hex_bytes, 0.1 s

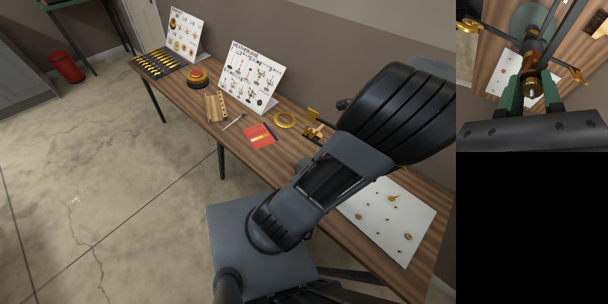R 442 448 362, -1 100 0, 15 0 99, 29. Base. Camera 786, 0 84 54, 100 0 0

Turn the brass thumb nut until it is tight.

8008008007FF802AA6FFF800800800
